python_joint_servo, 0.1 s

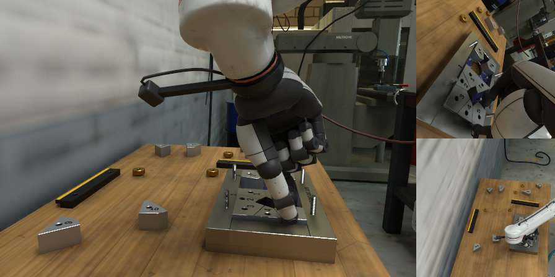R joints -30 27 90 -64 126 79, 476 166 62, -34 3 -94, -11 -99 1, 25, tips 21 34 176, 21 97 178, 9 64 89, -14 61 79, -31 60 72. Torso joints 455. Base. Camera 520 618 243, 16 -97 -20, -99 -16 1
arm.servo_j([-0.532, 0.465, 1.573, -1.109, 2.195, 1.374])
arm.gripper.move(0.025)
arm.move_thumb(0.021, 0.034, 0.176)
arm.move_index(0.021, 0.097, 0.178)
arm.move_middle(0.009, 0.064, 0.089)
arm.move_ring(-0.014, 0.061, 0.079)
arm.move_little(-0.031, 0.060, 0.072)
torso.move(0.455)
base.move(0.000, 0.000, 0.000)

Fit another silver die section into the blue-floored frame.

arm.servo_j([-0.530, 0.456, 1.551, -1.142, 2.244, 1.332])
arm.gripper.move(0.031)
arm.move_thumb(0.021, 0.028, 0.176)
arm.move_index(0.021, 0.105, 0.178)
arm.move_middle(0.009, 0.063, 0.095)
arm.move_ring(-0.014, 0.060, 0.081)
arm.move_little(-0.031, 0.059, 0.074)
